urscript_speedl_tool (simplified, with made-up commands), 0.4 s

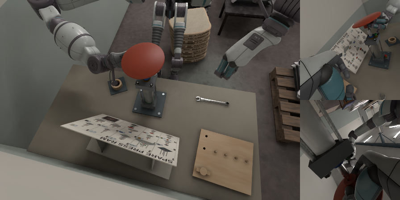R -45 453 364, 51 -52 -69, 80 -3 61, 18, tips 26 32 132, 25 84 136, 9 56 78. L 250 486 340, 0 100 0, 80 -1 60, 10, tips 24 -37 133, 26 -79 135, 9 -55 93. Base. Camera 789, -5 90 44, 100 6 0

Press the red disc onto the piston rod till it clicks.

right: speedl(in_tool([0.019, 0.000, -0.011, 0.00, 0.00, 0.00]), a=5)
right: rq_move(250)
right: set_thumb([0.000, 0.000, 0.000])
right: set_index([0.000, 0.000, 0.000])
right: set_middle([0.000, 0.000, 0.000])
left: speedl(in_tool([0.000, 0.000, 0.000, 0.00, 0.00, 0.00]), a=5)
left: rq_move(234)
left: set_thumb([0.000, 0.000, 0.000])
left: set_index([0.000, 0.000, 0.000])
left: set_middle([0.000, 0.000, 0.000])
set_base([0.000, 0.000, 0.000])
